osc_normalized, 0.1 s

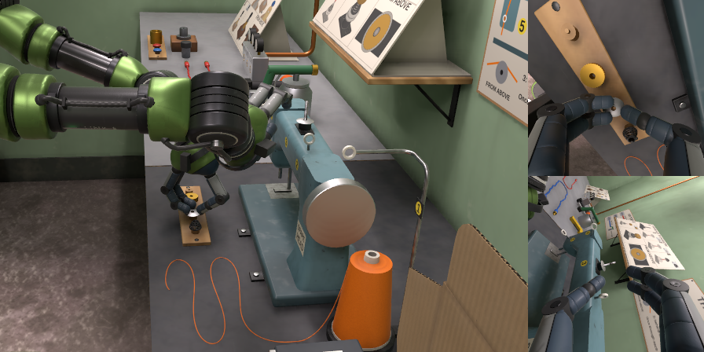R 607 -92 267, 55 83 -5, 20 -7 98, 29, tips 0 -24 145, 12 23 146, -12 23 146. L 499 57 21, 0 0 -100, 84 -54 0, 8, tips 0 14 129, 12 -11 131, -12 -11 130. Base. Camera 413 -1010 618, 18 88 -44, 98 -17 5

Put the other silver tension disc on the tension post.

[0.000, 0.000, 0.000, 0.000, 0.000, 0.000, 0.53, 0.000, 0.000, 0.000, 0.000, 0.000, 0.000, 0.000, 0.000, 0.000, 0.000, 0.000, 0.000, 0.000, 0.000, 0.000, 0.44, 0.000, 0.006, 0.001, 0.000, 0.000, 0.000, 0.000, -0.018, 0.000, 0.000, 0.000, 0.000]
